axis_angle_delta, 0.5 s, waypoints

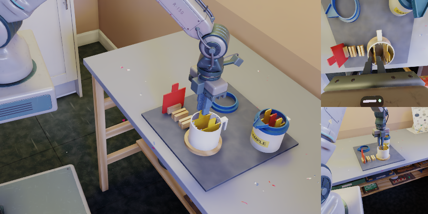R 545 -324 948, 0 0 -100, 13 -99 0, 13. Base. Camera 50 -1026 1687, 34 67 -66, 91 -41 6

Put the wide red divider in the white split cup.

position: -0.7 5.8 4.0; rotation: 0.81 -0.59 -0.03 0.4; gripper: 2.4
base: 0.0 0.0 0.0
